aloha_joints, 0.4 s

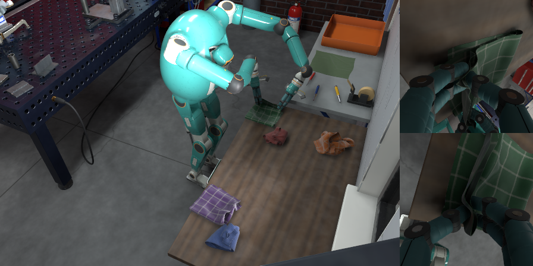R joints 78 9 -86 99 48 -104 165, 356 48 816, 41 -24 -88, 43 -80 42, 0, tips 0 -3 142, 12 8 146, -12 9 145. L joints 80 40 -92 64 137 -61 105, 478 64 817, -29 -57 -77, 2 -81 59, 0, tips 0 4 146, 12 -5 148, -12 -6 147. Torso joints 485. Base. Camera 970 -1381 2078, -42 58 -70, 83 55 -4
[1.389, 0.701, -1.601, 1.125, 2.386, -1.070, 1.833, 0.00, 0.000, 0.004, 0.146, 0.012, -0.005, 0.148, -0.012, -0.006, 0.147, 1.369, 0.154, -1.508, 1.722, 0.843, -1.808, 2.876, 0.00, 0.000, -0.003, 0.142, 0.012, 0.008, 0.146, -0.012, 0.009, 0.145, 0.485, 0.000, 0.000, 0.000]

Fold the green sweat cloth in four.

[1.389, 0.704, -1.610, 1.125, 2.376, -1.071, 1.837, 0.00, 0.000, -0.021, 0.130, 0.012, 0.017, 0.135, -0.012, 0.014, 0.137, 1.367, 0.134, -1.509, 1.700, 0.841, -1.805, 2.874, 0.00, 0.000, 0.012, 0.133, 0.012, -0.007, 0.138, -0.012, -0.007, 0.138, 0.485, 0.000, 0.000, 0.000]
